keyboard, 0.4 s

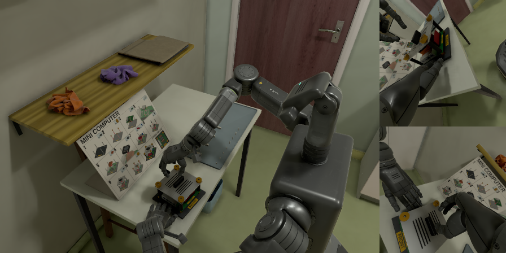R -61 846 746, 0 100 0, -100 0 2, 30, tips 15 24 124, 24 69 126, 6 69 125, -10 40 66, -21 40 59. L -113 997 589, -17 98 6, -23 2 -97, 32, tips 55 -104 74, 26 -146 94, 3 -156 99, -18 -145 97, -40 -123 85. Base. Camera 990, 0 64 77, 100 0 0

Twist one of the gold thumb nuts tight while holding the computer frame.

R> a16 f2 s5 q24 L> f10 x13 index 1 1 0 middle 1 0 1
